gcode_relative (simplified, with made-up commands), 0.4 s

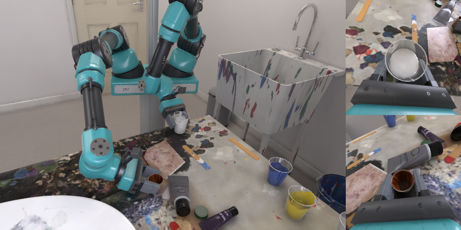R 821 -85 27, 17 91 -37, 98 -18 0, 45. L 525 51 42, 79 30 -53, 35 -94 0, 59. Camera 1335 -154 580, -84 18 -52, 18 98 6

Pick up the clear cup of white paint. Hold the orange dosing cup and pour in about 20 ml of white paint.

T1 G91 G1 X0.0 Y0.0 Z0.0 A0.0 B0.0 C0.0 S43.0
T2 G91 G1 X21.8 Y-7.9 Z45.5 A0.1 B0.0 C-1.5 S57.1
